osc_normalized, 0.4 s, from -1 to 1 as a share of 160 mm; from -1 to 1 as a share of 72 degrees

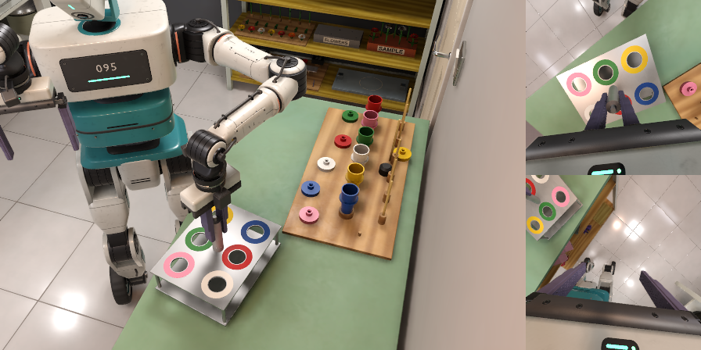R 340 -151 317, 0 0 -100, 0 -100 0, 128. L 516 195 144, 0 0 -100, -54 84 0, 26. Base. Camera 1232 155 1055, -68 14 -72, 21 98 -1

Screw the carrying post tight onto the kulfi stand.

[0.000, 0.000, 0.000, 0.000, 0.000, 0.000, -1.00, 0.001, 0.000, -0.002, 0.000, 0.000, -0.303, 0.69, 0.000, 0.000, 0.000]
